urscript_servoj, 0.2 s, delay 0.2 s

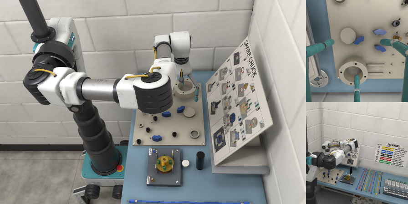R joints 101 20 -108 115 93 -74 -55, 474 37 95, 0 -1 -100, -86 51 -1, 128, tips 0 -70 200, 61 36 199, -61 35 200. Torso joints 410. Base. Camera 476 -830 1073, -10 64 -76, 99 5 -9
servoj([1.7700, 0.3409, -1.8868, 2.0099, 1.6212, -1.2856, -0.9671])
rq_move(68)
set_thumb([0.000, -0.070, 0.200])
set_index([0.061, 0.036, 0.199])
set_middle([-0.061, 0.035, 0.200])
set_torso([0.410])
set_base([0.000, 0.000, 0.0000])

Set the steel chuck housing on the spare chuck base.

servoj([1.7433, 0.1686, -1.8542, 1.8431, 1.6494, -1.2888, -0.8557])
rq_move(67)
set_index([0.062, 0.036, 0.200])
set_base([0.000, 0.000, 0.0001])
